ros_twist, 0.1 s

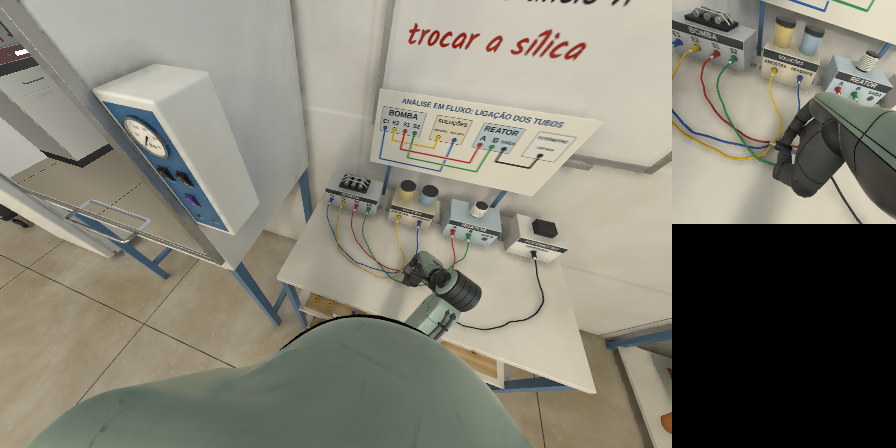R 490 -86 61, -1 34 -94, 98 -16 -7, 0, tips 22 42 127, 25 67 130, 8 54 76, -13 51 68. Base. Camera 101 25 756, 58 21 -79, 34 -94 0

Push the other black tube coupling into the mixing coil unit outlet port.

twist: {linear: {x: 0.093, y: -0.118, z: -0.002}, angular: {x: -0.01, y: 0.03, z: -0.70}}
gripper: {position: 0.000}
thumb: {thumb_x: 0.000, thumb_y: 0.000, thumb_z: 0.000}
index: {index_x: 0.000, index_y: 0.000, index_z: 0.000}
middle: {middle_x: 0.000, middle_y: 0.000, middle_z: 0.000}
ring: {ring_x: 0.000, ring_y: 0.000, ring_z: 0.000}
cmd_vel: {linear: {x: 0.000, y: 0.000}, angular: {z: 0.00}}
